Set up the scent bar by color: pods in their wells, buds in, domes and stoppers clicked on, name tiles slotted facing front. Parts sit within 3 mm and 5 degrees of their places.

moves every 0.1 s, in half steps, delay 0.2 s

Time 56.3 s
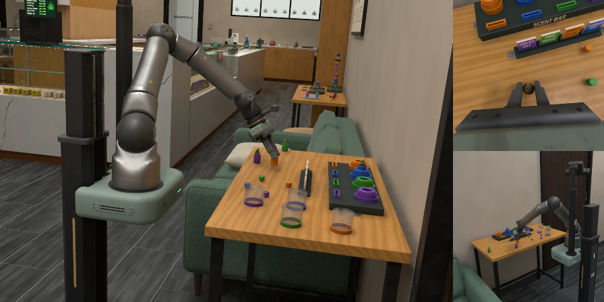C515 R553610667553582478462500408025e447514665

R600478496
R603482495501496498500
R603482495501494498500
R603482495
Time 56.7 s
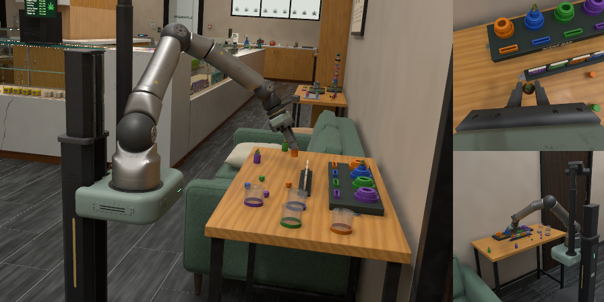C515 R570603665553582479463500407025e459515663

R603482495500496500500
R602482497500496500500
R603482495501496498500
R603482495501494498500e578558488
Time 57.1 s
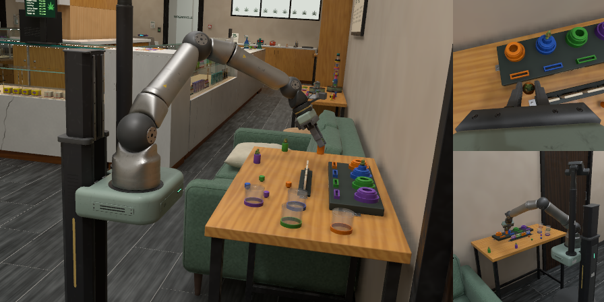C515 R593599664554582480466499406025e478521660

R600488496e578570488
R596496498501496498500e583578482
R573510496e564566481
R533528501
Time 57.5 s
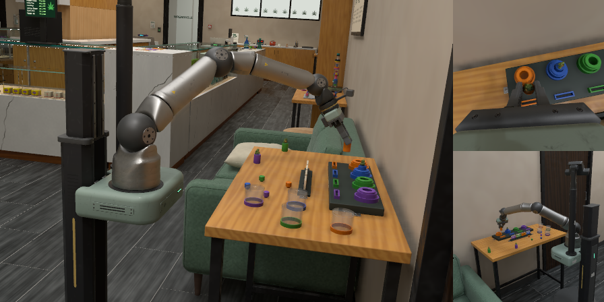C515 R615596663554582482469500405025e496534657

R508528503
R500516500
R498506499
hold
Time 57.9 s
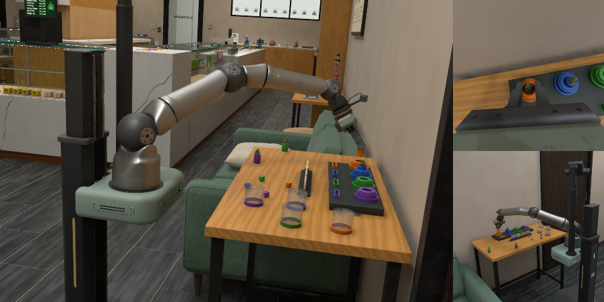C515 R625601663555582483470500405025e505544655

hold
hold
R502510501499498502500
R502520501
R502522501
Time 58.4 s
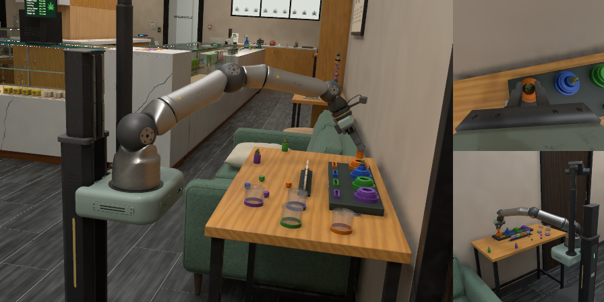C515 R625601663555582483470500405025e505544655

R499520502
R500520500
R500518500
R500516500
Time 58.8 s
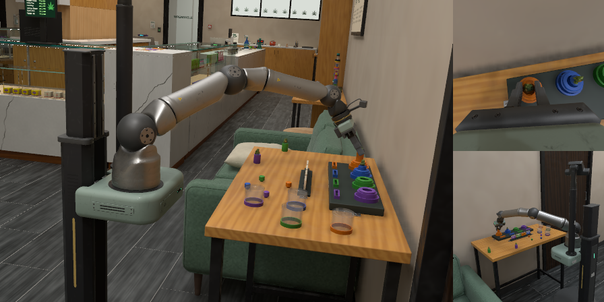C515 R625605663554582483471500404025e505546655

R500516500
hold
hold
hold
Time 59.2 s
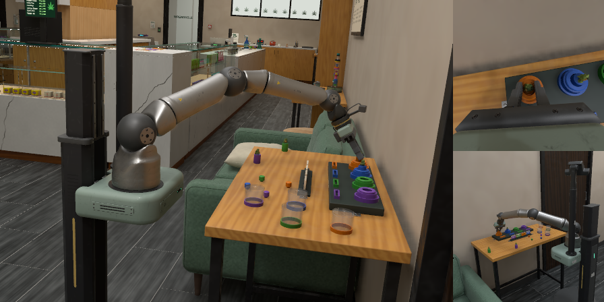C515 R625609663555582483471500404025e505547656

R500502500500500500517
hold
hold
hold
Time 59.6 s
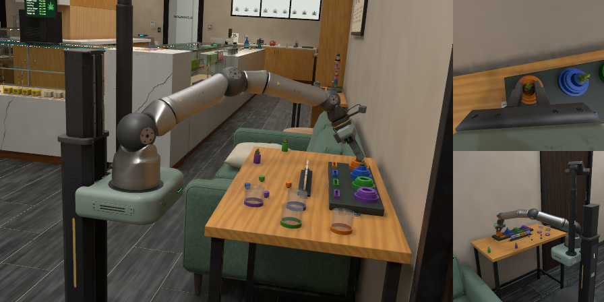C515 R625610663555582483471500404042e505548656

R500490500
R499472502
R486462517
R464466546500498500500
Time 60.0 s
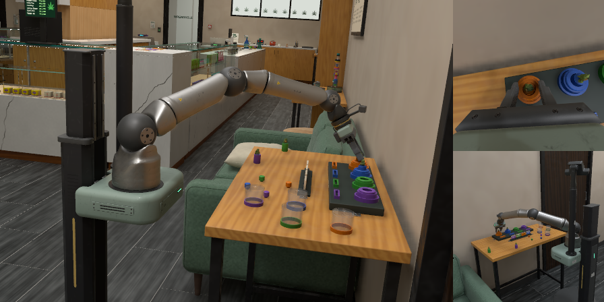C515 R625608663555582483471500404042e505547656

R447476570500496500500
R440486578500494500500
R439494579500494500500
R436496582500496500500
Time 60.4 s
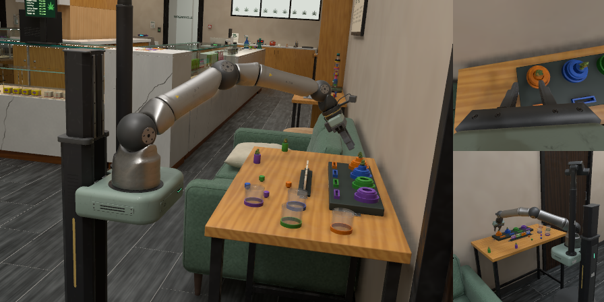C515 R615601676555582485474500403042e496541662

R436496582500496500500
R437496581500494500500
R437498581499494502500
R438498584499494502500
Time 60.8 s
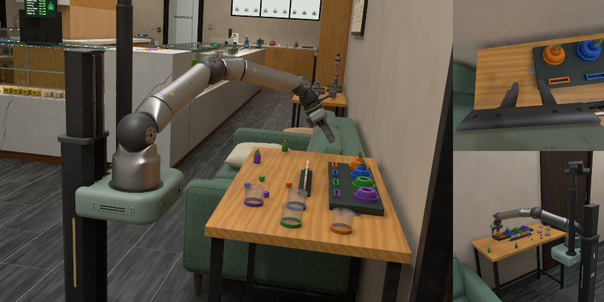C515 R603601692556582487477500403042e487540668

R438498584500494500500
R437496581
R437496581500496500500
R436496582500494500500
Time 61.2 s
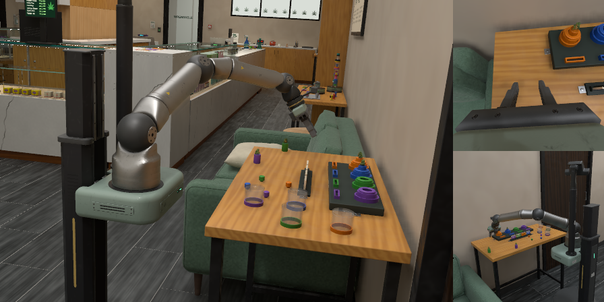C515 R587600713556582489481500402042e475541676

R437496581500494500500
R440496580500494500500
R449506567500494500500
R464524546
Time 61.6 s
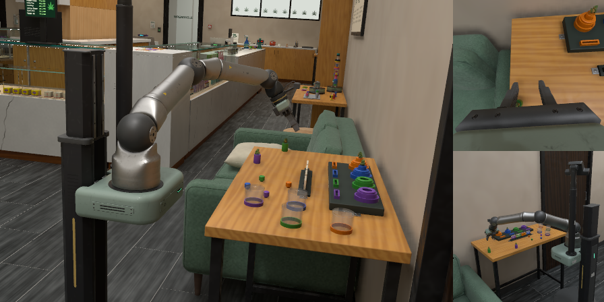C515 R574599731557582492486500401042e469544681

R483532525
R493526510
R499518502
hold
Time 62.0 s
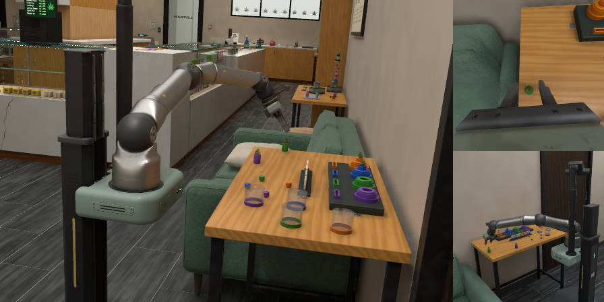C515 R568604738557582493487500401042e466548684

hold
hold
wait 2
R500514500
R500528500
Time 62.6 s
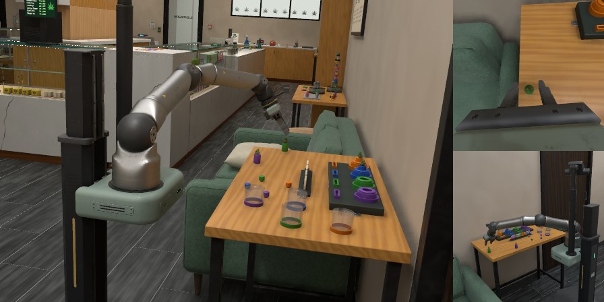C515 R569605738557582493487500401042e466549684

R502544501
R500550500
R500544500
R500526500
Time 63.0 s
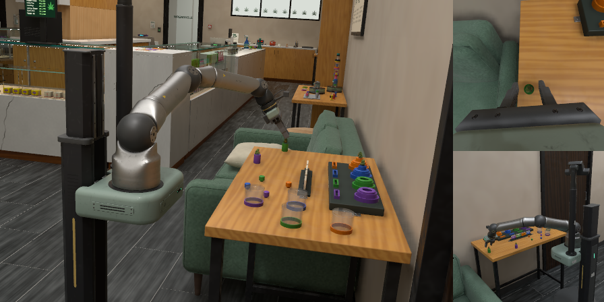C515 R569611738557582493487500401042e466551685

R500512500
R500504500
hold
hold
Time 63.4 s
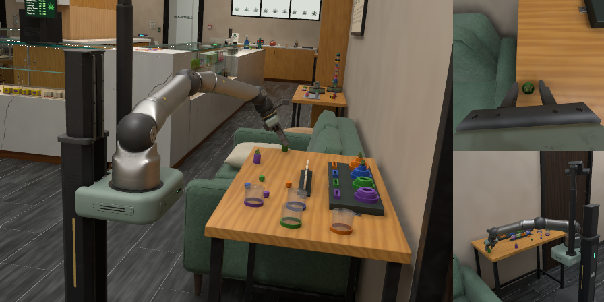C515 R569618738557582493487500401042e466554686

R500500500500500500479
hold
hold
hold
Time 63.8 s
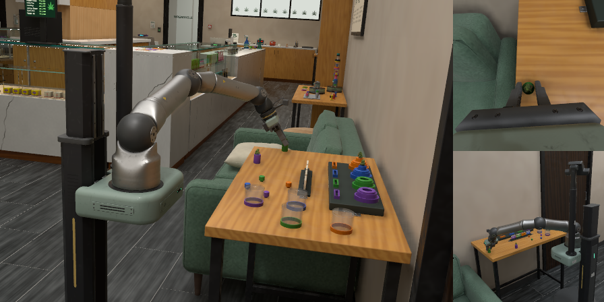C515 R569618738557582493487500401025e466554686

R501490498
R502472497500500500495
R510462475
R520464443500502500500
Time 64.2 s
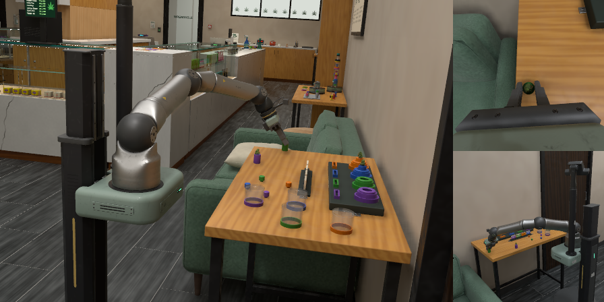C515 R569615737557582493487500401024e466553685

R530472417
R533480406500502500500
R535486403500504500500
R535488403
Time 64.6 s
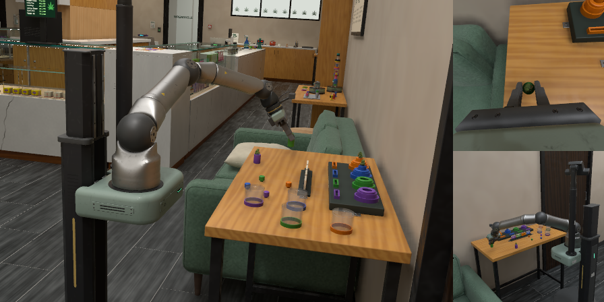C515 R574609724557582492486500401024e465544682

R535488403500504500500
R535486403
R536486401498504499500
R536486401
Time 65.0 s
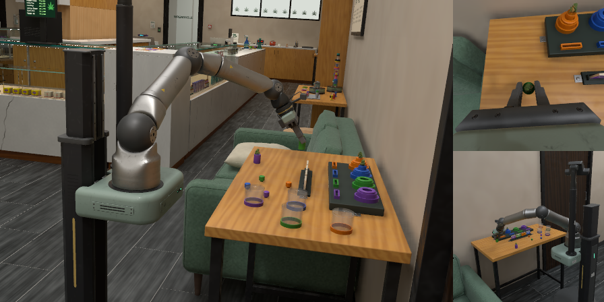C515 R582606699557582491484501401024e468532674

R535486403499502502500
R534488400499504502500
R535488403500504500500
R534486404
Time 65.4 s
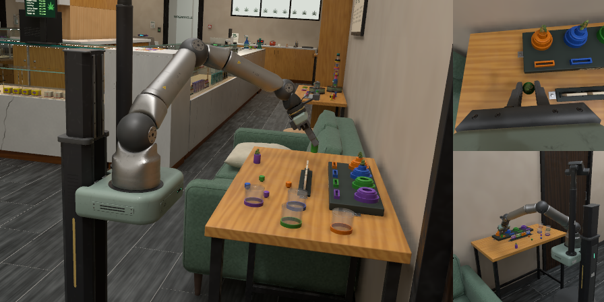C515 R590603677556582489481500402024e474525666

R535486403500502500500
R535488403500504500500
R537488404
R536486401500504500500
